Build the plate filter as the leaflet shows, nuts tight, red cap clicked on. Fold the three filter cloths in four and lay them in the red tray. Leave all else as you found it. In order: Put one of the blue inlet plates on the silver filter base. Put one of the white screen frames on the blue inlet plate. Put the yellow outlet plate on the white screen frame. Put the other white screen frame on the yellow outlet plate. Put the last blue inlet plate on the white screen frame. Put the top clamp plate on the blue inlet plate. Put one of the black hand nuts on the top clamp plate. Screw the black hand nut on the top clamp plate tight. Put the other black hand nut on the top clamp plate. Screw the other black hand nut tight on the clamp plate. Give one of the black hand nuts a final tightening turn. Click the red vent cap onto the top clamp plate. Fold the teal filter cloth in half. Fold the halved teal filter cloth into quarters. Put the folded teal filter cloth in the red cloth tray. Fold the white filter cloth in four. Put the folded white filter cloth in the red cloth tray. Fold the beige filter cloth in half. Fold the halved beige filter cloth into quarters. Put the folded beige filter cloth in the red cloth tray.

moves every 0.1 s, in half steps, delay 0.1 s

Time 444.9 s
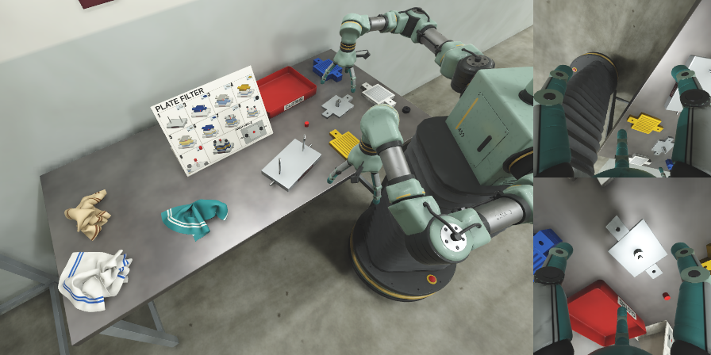C555 R577700524500600499452500412142t500418647i571541647m429541647e644649542 L564678372501600500400501499142t500582647i571459647m429459647e585639307

R498502567502516499500 L505498509500452500500e494504513
R498502569503516501500 L505498509500454500500e495502510
R500502568501516502500 L506498511501454502500e495500510
R500502568501516502500 L506498511501454502500e495496515
R500502566500516500500 L506498511500454500500e495496515
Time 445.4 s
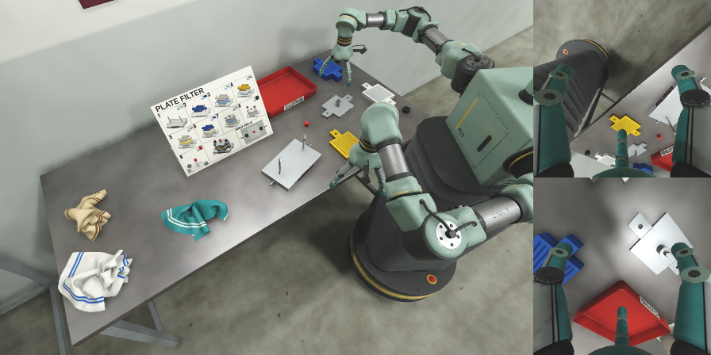C555 R576701539500600500442500419142t500418647i571541647m429541647e647648542 L565678374500600500406500465142t500582647i571459647m429459647e584640310

R500502566502516499500 L504498509500454500500
R500500566502516499500 L504496509500454500500
R500500566500516500500 L504496509500454500500
R500500566501516502500 L506498511500454500500
R500502566501516502500 L506498511500454500500e495496515
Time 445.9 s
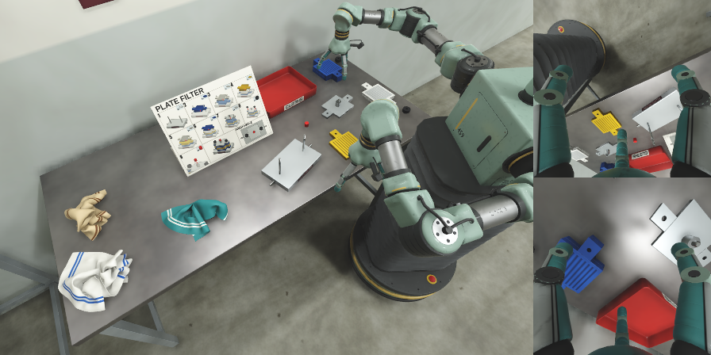C555 R575702552500600499433500426142t500418647i571541647m429541647e645649542 L565678377500600500422500438142t500582647i571459647m429459647e583641312

R500502568503516501500 L506498511500454500500
R500502568502516499500 L505498509500454500500
R498502567502516499500 L504498509500454500500
R498502567500516500500 L504498509500454500500e496496512
R498502567500516500500 L504498511500454500500
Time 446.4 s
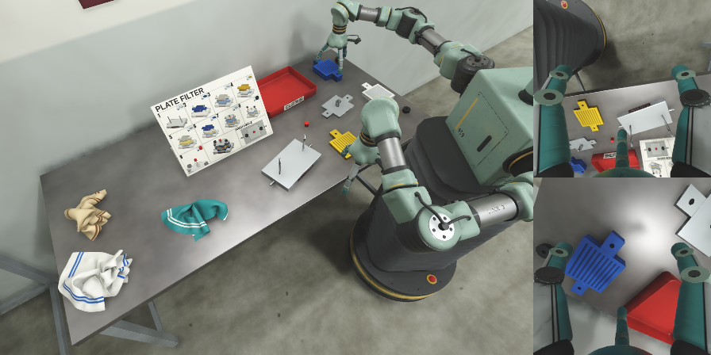C555 R575703566500600500425500433142t500418647i571541647m429541647e641650541 L566678379500600500445500417142t500582647i571459647m429459647e582641314

R500502566501516502500 L506498511500454500500
R501500566503516501500 L506498511500454500500e496498512
R501500559503516501500 L505498509500458500500e497496510
R500500551502514499500 L505496507501464502500
R500500540502510499500 L504498505500472500500
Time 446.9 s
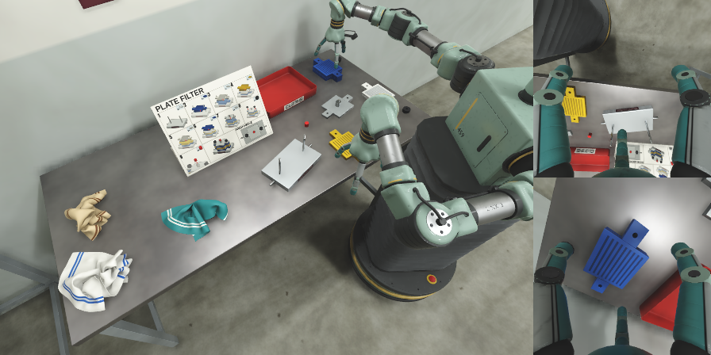C555 R574704578500600499419500441142t500418647i571541647m429541647e634650539 L566678381500600500469500405142t500582647i571459647m429459647e582640316

R501498530502508499500 L503498503500478500500
hold
hold
hold
hold
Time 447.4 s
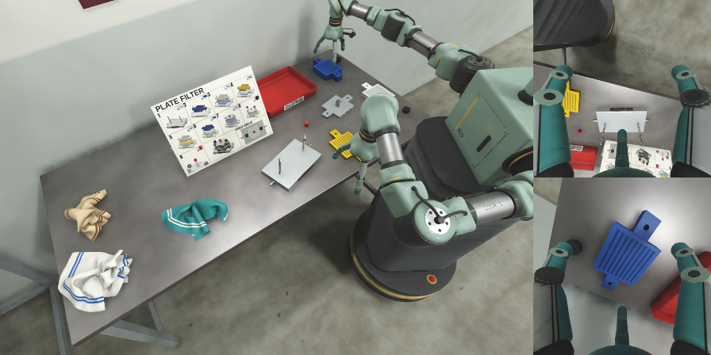C555 R574704583500600500417500445142t500418647i571541647m429541647e626649535 L566678382500600500481500402142t500582647i571459647m429459647e581640317

hold
hold
hold
R505496496 L503496497
R506494493 L505496496
R508492493
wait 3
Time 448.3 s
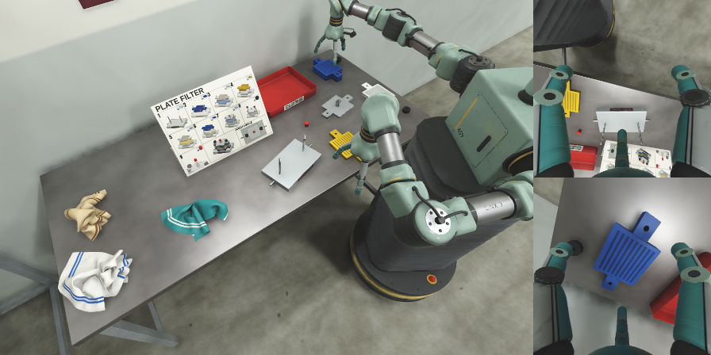C555 R574703583500600500417500445142t500418647i571541647m429541647e628649536 L567677382500600500481500402142t500582647i571459647m429459647e581640316

hold
R500506496
R500516496
R500530496
R500540496
R500550496501498502500
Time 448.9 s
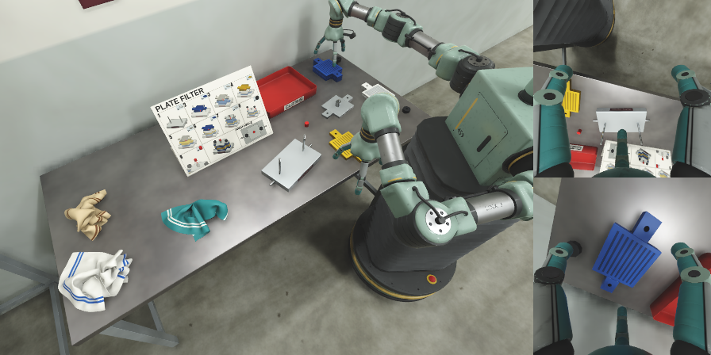C555 R574707582500600500417500445142t500418647i571541647m429541647e627651536 L567677382500600500481500402142t500582647i571459647m429459647e581640316

R502558495
R503556497
R505550496
R503538497
R503528497
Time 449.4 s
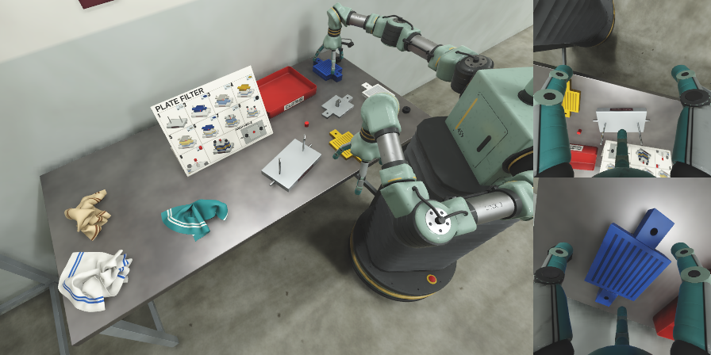C555 R574718582500600500417500444142t500418647i571541647m429541647e627656535 L567677382500600500481500402142t500582647i571459647m429459647e581640316

hold
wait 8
Rt500503500i497499500m503499500
Rt500505500i496498500m504498500
Ri496498500m504498500
Rt500504500i497498500m503498500
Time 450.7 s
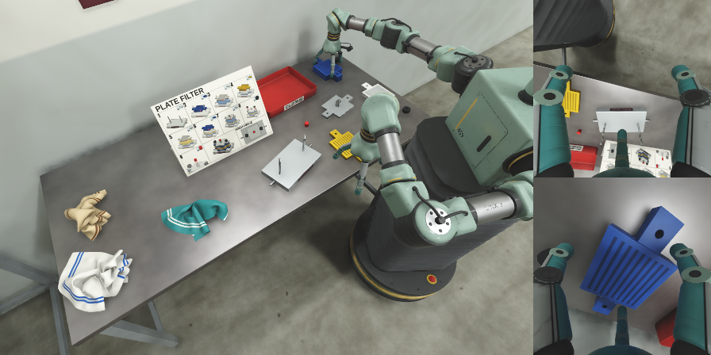C555 R574721582500600500417500444137t500424647i566538647m434538647e627657535 L567677382500600500481500402142t500582647i571459647m429459647e581640316

Rt500503500i497498500m503498500
Rt500503500i497498500m503498500
Rt500503500i497498500m503498500
Rt500503500i497498500m503498500
Rt500503500i497498500m499500500
Rt500503500i497498500m499501500
Rt500503500i497498500
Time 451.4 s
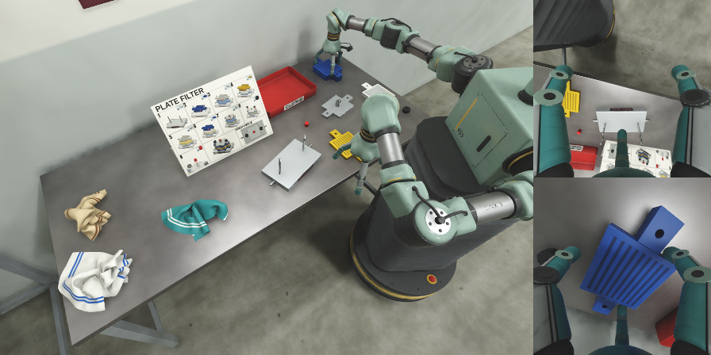C555 R574721582500600500417500444127t500430647i561535647m436537647e627657535 L566677382500600500481500402142t500582647i571459647m429459647e581640316

Ri501501500
R505498496t500502500
Rt500502500
hold
Rt500502500i501500500
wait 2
Rt500501501i493496502m507496502
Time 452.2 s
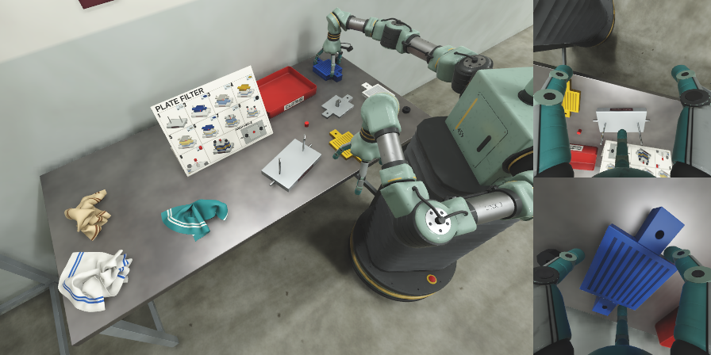C555 R574721582500600500417500444126t500434647i563536647m435537647e627657535 L567677382500600500481500402142t500582647i571459647m429459647e581640316

Rt500510501i482490502m518489503
Rt500519501i471484501m530483503
Rt500521499i469483499m533482501
Rt500515499i469486499
hold
Ri469487499
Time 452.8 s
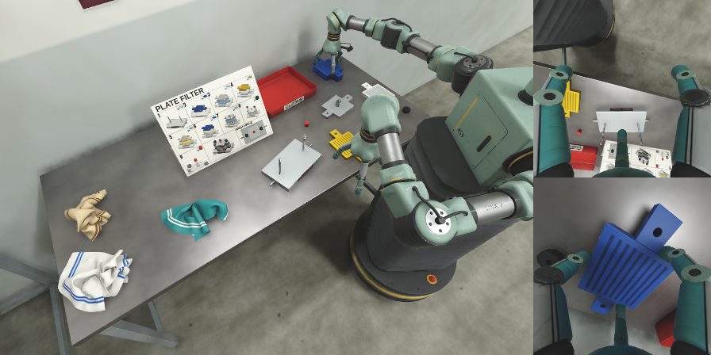C555 R574721582500600500417500444112t500443648i559530648m439532648e627657535 L567677382500600500481500402142t500582647i571459647m429459647e581640316

hold
Ri468487499
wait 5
Ri468488499m533486500
hold
R503490497
R502476495
R502458495
R504436494
R505420490500496500500
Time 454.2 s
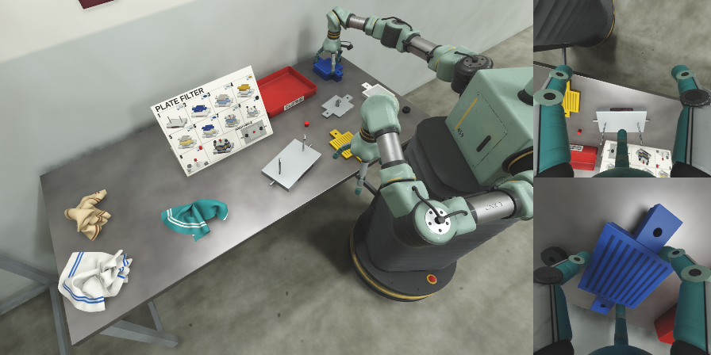C555 R574717582500600500417500444112t500443648i559530648m439532648e628655536 L566677382500600500481500402142t500582647i571459647m429459647e581640316

R507412474500490500500m533487500
R507412450498482501500
R509416422498478501500
R510426402498474501500
R510440391499472498500i467489499m533488500
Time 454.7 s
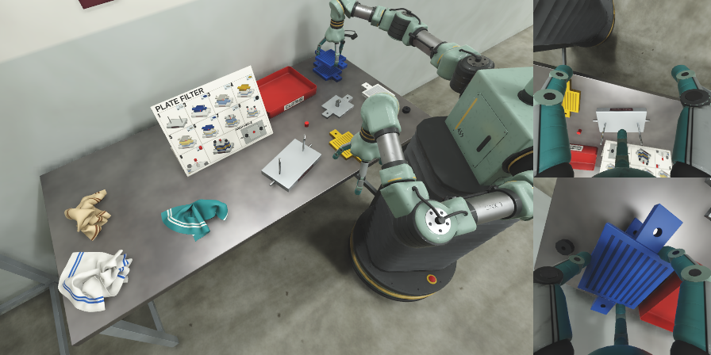C555 R574701573499600500424499435112t500443648i559530648m439532648e637649540 L567677382500600500481500402142t500582647i571459647m429459647e582640316

R507452390499470498500
R504462392499468498500
R499468391498464501500
R495472391498462501500
R492474390498462501500
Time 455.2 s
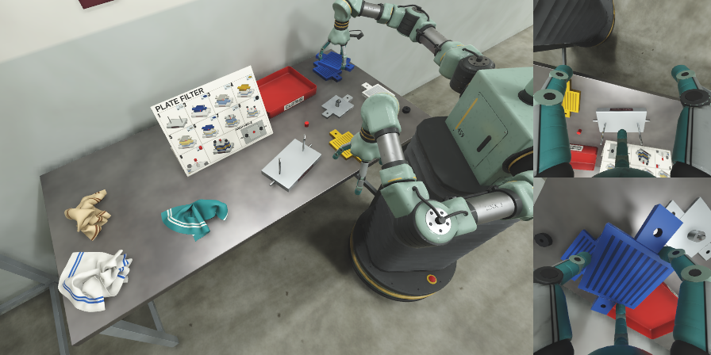C555 R575694554500600500438500422112t500444648i559530648m439532648e643648541 L566677382501600500481500402142t500582647i571459647m429459647e581640316

R489476387498462501500
R486478385500462500500
R482478385500462500500e463494488
R479480384499462498500e455492487 Le500498504
R477482383497462499500i466490499m534489500
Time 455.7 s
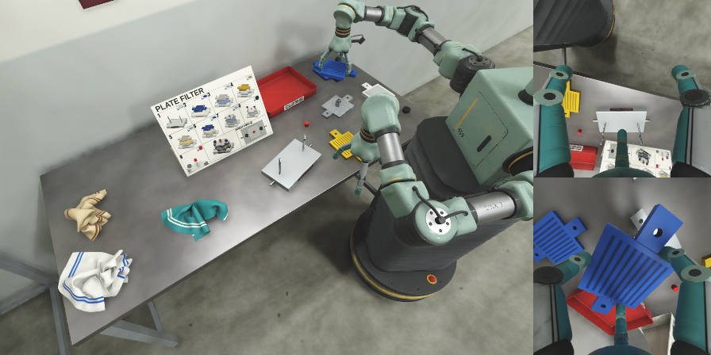C555 R571690531500600500462500407112t500444648i559530648m439532648e639647540 L566677382500600500481500402142t500582647i571459647m429459647e581639316

R477484383498462501500
R474484381498462501500
R471486385500462500500
R469488385500464500500
R468490388500464500500
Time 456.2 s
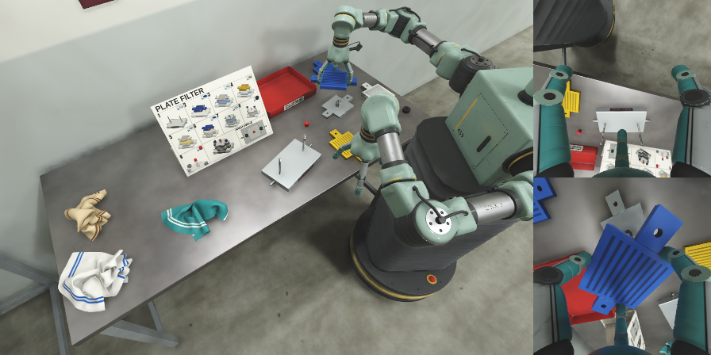C555 R566688508500600500487500401112t500444648i559530648m439532648e628646536 L567677382500600500481500402142t500582647i571459647m429459647e582639316

R469492390500464500500i466490499
R468492392500464500500
R464494394500464500500
R460496395498466501500
R456496397498466501500
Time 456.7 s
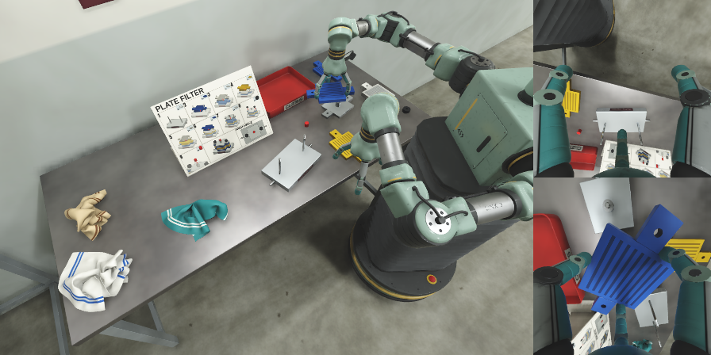C555 R558687488501600500511500401112t500444648i558530648m439532648e613646528 L566677382500600500481500402142t500582647i571459647m429459647e581639316

R455496397498468501500t500512500
R451496399500468500500i465490499
R449496400500468500500
R445496399501468502500m535489500
R443494400501468502500
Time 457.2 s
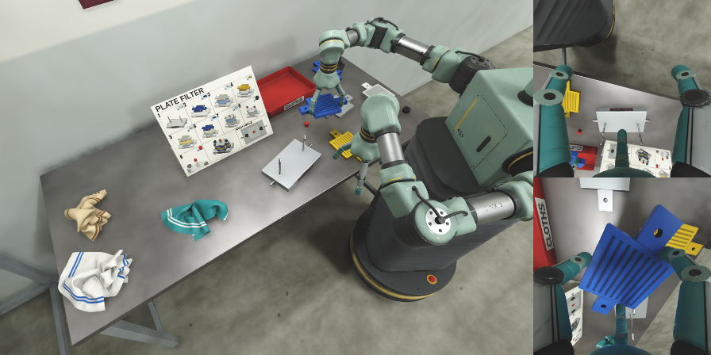C555 R549688470501600500530499405112t500444648i558530648m439532648e601645518 L566677382500600500481500402142t500582647i571459647m429459647e581639317

R441494401501466502500
R440496403500466500500
R440496403498468501500
R438496404499468503500
R438494404499468503500
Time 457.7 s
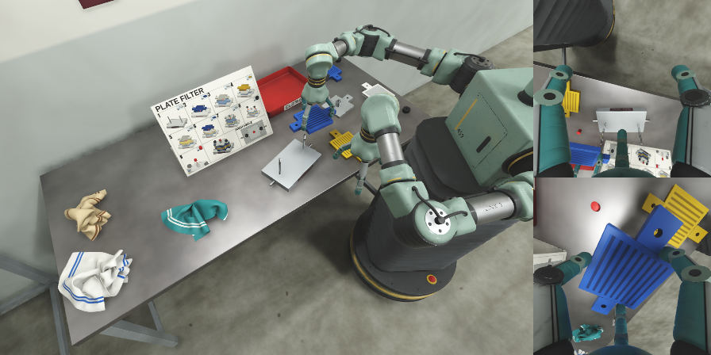C555 R537688451501600500551499414112t500444648i558530648m439532648e588642501 L566677382500600500481500402142t500582647i571459647m429459647e581639317

R437496406501468502500m535490500
R437498406501468502500t500511500
R439500412501468502500i464490499
R443504423499470503500
R452508437499476503500
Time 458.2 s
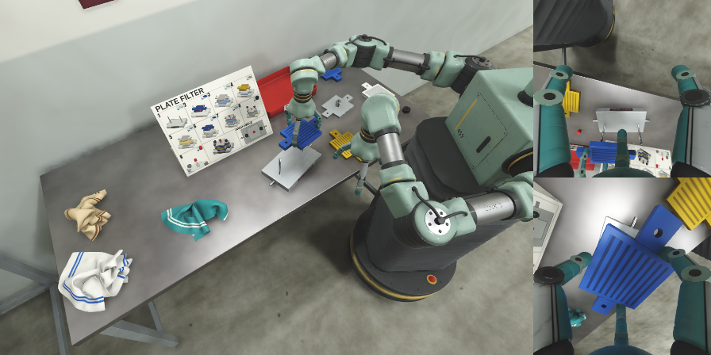C555 R523688432501600500570499428112t500444648i558531648m439533648e577639476 L566677381500600500481500402142t500582647i571459647m429459647e581639317

R463508452499482503500
R475506467501486502500
R487502482
hold
Ri464491498
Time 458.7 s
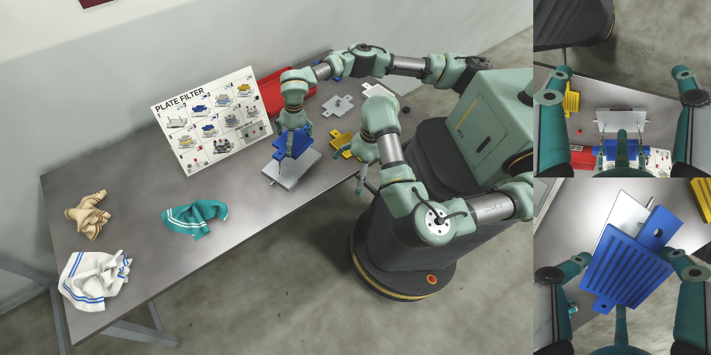C555 R517690425500600500576500435112t500444648i558531648m439533648e575639466 L566677381500600500481500402142t500582647i571459647m429459647e581639317

R504496499m536490500
hold
Ri464491499m535490501
Rt500510499i465491499
R504498500i464491499m536490500
R503498503i463490499m537489500
hold
Rt500509500i464490499m537490500
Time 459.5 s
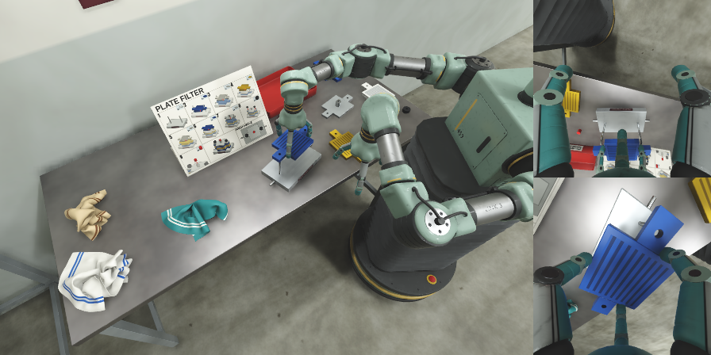C555 R517690425500600500576500435112t500445648i558531648m439533648e575639466 L566677381500600500481500402142t500582647i571459647m429459647e581639317

hold
R504496500
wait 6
R504500500
R505504502
R503508503498500501500m537491500
R503510503t500508500
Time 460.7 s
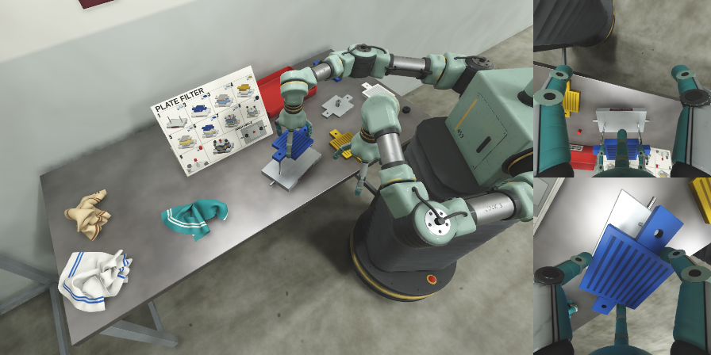C555 R517691425500600500576500435112t500445648i558531648m439533648e575639466 L566677381500600500481500402142t500582647i571459647m429459647e581639317

R503510503i464491499
R503510503
hold
R504502500
hold
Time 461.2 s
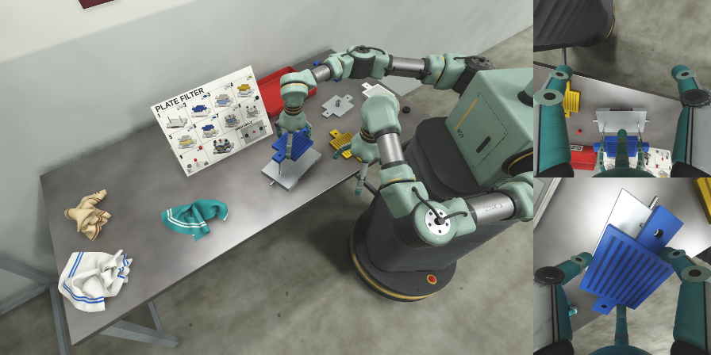C555 R517693426500600499576500435112t500445648i558531648m439534648e575641467 L566677381500600500481500402142t500582647i571459647m429459647e581639317

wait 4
R504498500i464492499
R504502499
R504506499
R504508499
R504508500m536491500
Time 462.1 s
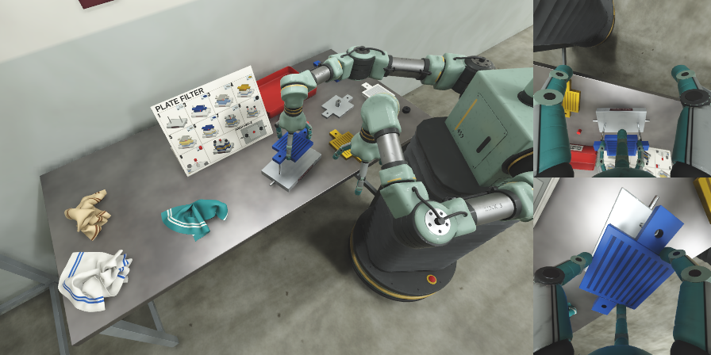C555 R517694426500600499576500435112t500445648i558532648m439533648e575642467 L566677381500600500481500402142t500582647i571459647m429459647e581639317

R504508500t500507500
R503510501i463491499
R503508501m537491500
Ri464492499
R504500499
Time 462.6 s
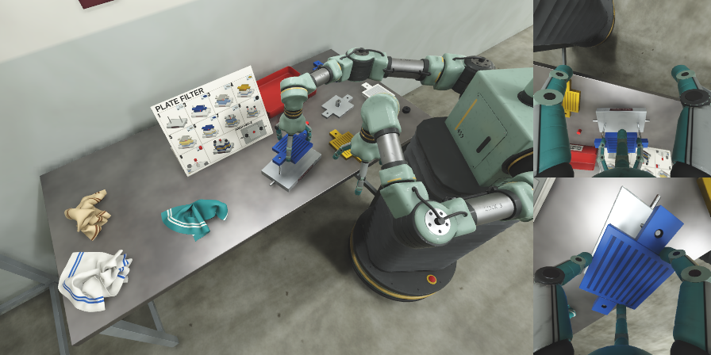C555 R517697426500600499576500435112t500445648i558532648m439534648e575644467 L566677381500600500481500402142t500582647i571459647m429459647e581639317

Rm537492500
Ri463492499
hold
Ri464492499
Ri463492499
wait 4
R504500500502500499500
R504504500t500506500
R504508500
R504512500
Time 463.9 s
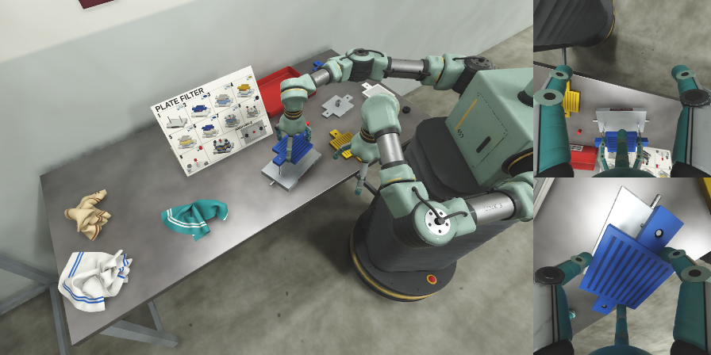C555 R517697426500600500576500435112t500445648i558532648m439534648e575644467 L566677382500600500481500402142t500582647i571459647m429459647e581639317

R504512500
R504514500i463493499m538491500
R504516500
R503496501500500500500m537492500
R502492499502500499500m536493500
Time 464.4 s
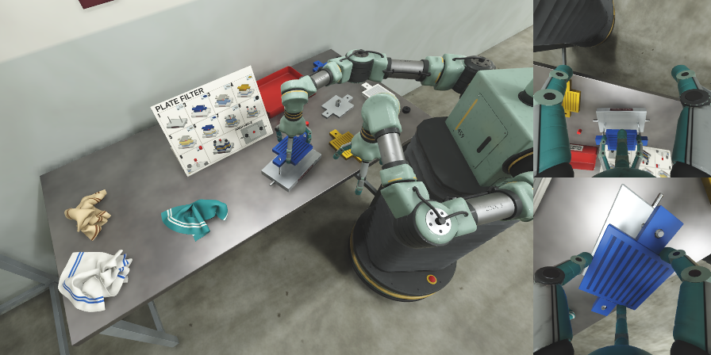C555 R517699426499600499576500435112t500445648i558532648m439534648e575646468 L567677382500600500481500402142t500582647i571459647m429459647e581639317

hold
R506488500502500499500
Rm537492500
R504496500m536492500
Rm536493500
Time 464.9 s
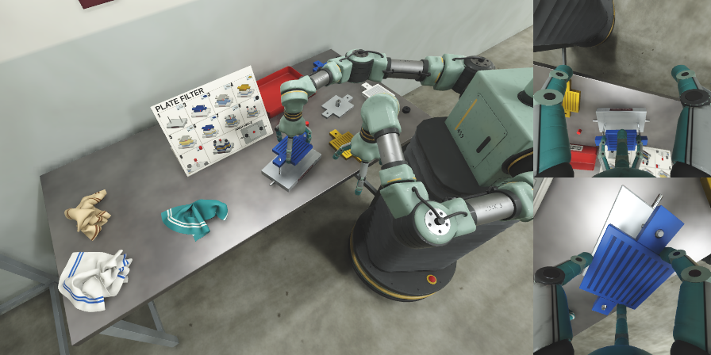C555 R517699426500600500576500435112t500445648i558532648m439534648e575645467 L567677381500600500481500402142t500582647i571459647m429459647e581639317

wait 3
Rt500505500
Rt500512499i469484499m531483500
R504498500
R504502500
R503508501499500498500
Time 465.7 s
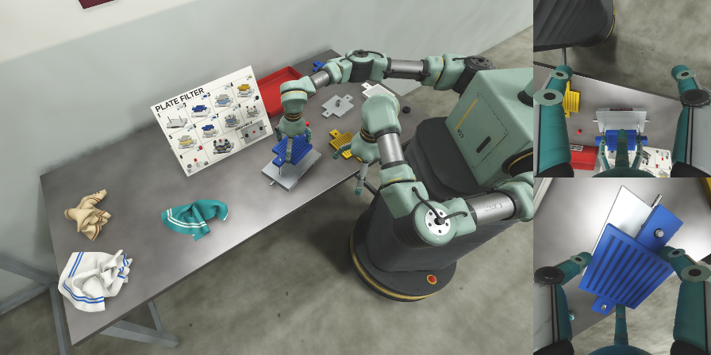C555 R517699426500600500576500435111t500444648i559530648m439531648e575645467 L566677381500600500481500402142t500582647i571459647m429459647e581639317

R503510501
R503512501
R503512501
R503512501
R503512501
